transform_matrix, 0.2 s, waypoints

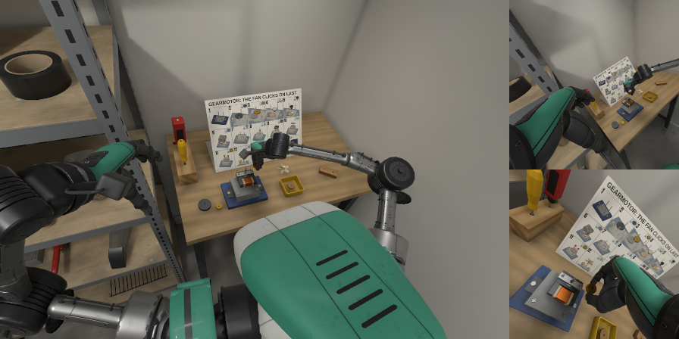R 539 -46 148, -2 -1 -100, 99 12 -2, 8, tips 15 31 124, 16 62 125, 7 45 63, -10 43 56, -22 41 51. L 277 253 457, 14 -37 -92, -96 17 -21, 90, tips 15 6 125, 21 -99 125, 4 -100 125, -12 -100 122, -28 -99 105. Base. Camera -21 163 850, 59 -22 -77, -22 -97 11
right matrix: -0.118 0.993 -0.017 0.539 0.993 0.118 -0.011 -0.046 -0.009 -0.019 -1.000 0.148; gripper: 0.008; thumb: 0.015 0.031 0.124; index: 0.016 0.062 0.125; middle: 0.007 0.045 0.063; ring: -0.010 0.043 0.056; little: -0.022 0.041 0.051
left matrix: -0.232 -0.963 0.138 0.277 -0.915 0.168 -0.366 0.253 0.330 -0.211 -0.920 0.457; gripper: 0.090; thumb: 0.015 0.006 0.125; index: 0.021 -0.099 0.125; middle: 0.004 -0.100 0.125; ring: -0.012 -0.100 0.122; little: -0.028 -0.099 0.105
base: 0.000 0.000 0.000

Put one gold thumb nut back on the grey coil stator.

right matrix: -0.117 0.993 -0.008 0.548 0.993 0.117 -0.006 -0.036 -0.005 -0.009 -1.000 0.134; gripper: 0.000; thumb: 0.016 0.044 0.120; index: 0.017 0.051 0.122; little: -0.021 0.041 0.051
left matrix: -0.232 -0.963 0.137 0.277 -0.915 0.168 -0.367 0.253 0.330 -0.211 -0.920 0.457; thumb: 0.015 0.005 0.125; ring: -0.012 -0.099 0.122; little: -0.028 -0.100 0.105
